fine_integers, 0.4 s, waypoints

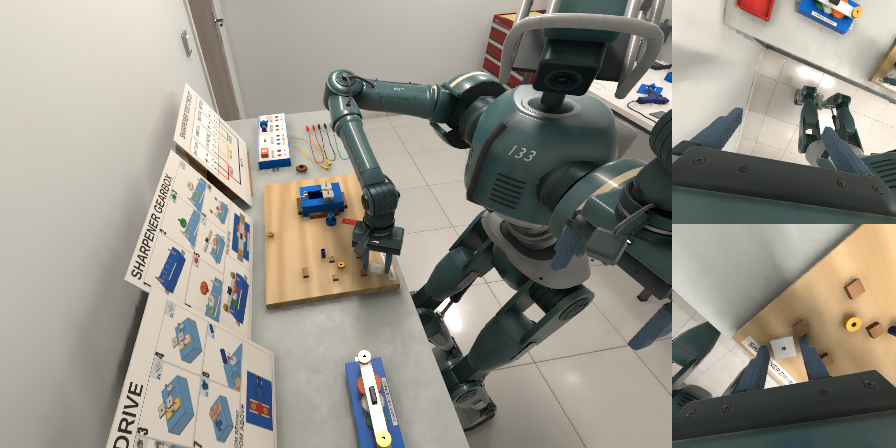R 357 -32 34, 0 0 -100, 83 -55 1, 42. L 231 347 335, 0 0 -100, 0 -100 0, 110. Base. Camera 595 513 706, -19 -72 -67, -95 29 -5
35706,-3180,3364,27631,14836,20,4204,23075,34676,33468,-31415,-2,0,11000,0,0,0

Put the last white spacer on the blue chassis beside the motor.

35721,-3201,3375,27635,14834,23,2304,23072,34681,33464,-31410,-4,2,11000,-7,-10,0
